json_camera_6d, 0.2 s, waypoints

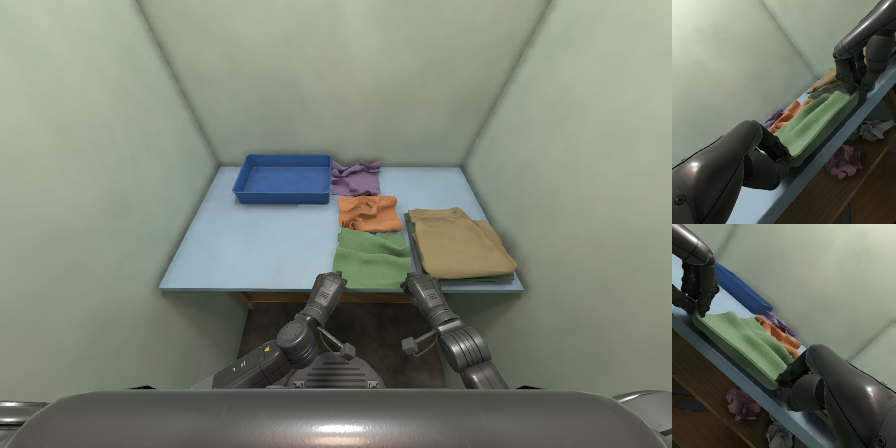R 205 187 656, -10 17 98, -18 -97 15, 0, tips 16 41 125, 22 52 126, 4 52 124, -12 47 122, -28 49 109. L 14 184 656, 22 15 96, -34 94 -7, 0, tips 13 -48 121, 20 -55 126, 3 -55 124, -13 -49 122, -28 -51 109. Base. Head 0 52. Camera 665, 0 -62 -79
{"right": {"position": [0.205, 0.187, 0.656], "rotation": [-0.979, 0.160, -0.125, -0.178, -0.972, 0.152], "gripper": 0.000, "thumb": [0.016, 0.041, 0.125], "index": [0.022, 0.052, 0.126], "middle": [0.004, 0.052, 0.124], "ring": [-0.012, 0.047, 0.122], "little": [-0.028, 0.049, 0.109]}, "left": {"position": [0.014, 0.184, 0.656], "rotation": [0.913, 0.318, -0.256, -0.345, 0.936, -0.066], "gripper": 0.000, "thumb": [0.013, -0.048, 0.121], "index": [0.020, -0.055, 0.126], "middle": [0.003, -0.055, 0.124], "ring": [-0.013, -0.049, 0.122], "little": [-0.028, -0.051, 0.109]}, "base": [0.000, 0.000, 0.000], "head": [0.000, 0.906]}

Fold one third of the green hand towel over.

{"right": {"position": [0.206, 0.175, 0.646], "rotation": [-0.979, 0.162, -0.122, -0.179, -0.973, 0.145], "gripper": 0.000, "thumb": [0.019, 0.077, 0.106], "index": [0.019, 0.030, 0.116], "middle": [0.005, 0.044, 0.121], "ring": [-0.012, 0.048, 0.122], "little": [-0.028, 0.049, 0.109]}, "left": {"position": [0.013, 0.173, 0.647], "rotation": [0.912, 0.322, -0.253, -0.346, 0.936, -0.057], "gripper": 0.000, "thumb": [0.019, -0.070, 0.108], "index": [0.020, -0.035, 0.117], "middle": [0.005, -0.047, 0.121], "ring": [-0.013, -0.049, 0.122], "little": [-0.028, -0.051, 0.109]}, "base": [0.000, -0.001, 0.000], "head": [-0.001, 0.906]}
